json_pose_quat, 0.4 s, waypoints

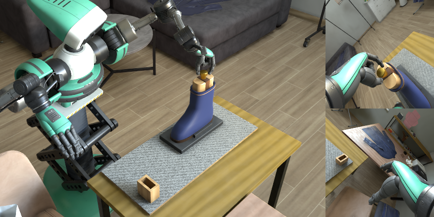R 443 -390 378, 0 0 -100, 100 0 0, 96, tips 15 -12 123, 21 106 124, 4 106 125, -13 107 122, -28 104 102. L 534 297 317, -1 -2 -100, -34 -94 2, 16, tips 4 -26 125, 27 -69 126, 7 -44 69, -10 -41 62, -21 -41 56. Camera 1219 -924 1239, -46 63 -63, 80 59 0
{"right": {"position": [0.443, -0.390, 0.378], "rotation": [0.000, -0.707, -0.707, 0.000], "gripper": 0.096, "thumb": [0.015, -0.012, 0.123], "index": [0.021, 0.106, 0.124], "middle": [0.004, 0.106, 0.125], "ring": [-0.013, 0.107, 0.122], "little": [-0.028, 0.104, 0.102]}, "left": {"position": [0.534, 0.297, 0.317], "rotation": [0.012, 0.985, -0.174, -0.001], "gripper": 0.016, "thumb": [0.004, -0.026, 0.125], "index": [0.027, -0.069, 0.126], "middle": [0.007, -0.044, 0.069], "ring": [-0.010, -0.041, 0.062], "little": [-0.021, -0.041, 0.056]}}

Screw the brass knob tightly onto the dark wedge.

{"left": {"rotation": [0.009, 0.985, -0.174, 0.002], "gripper": 0.002, "thumb": [0.018, -0.032, 0.122], "index": [0.016, -0.061, 0.123], "middle": [0.006, -0.045, 0.069]}}
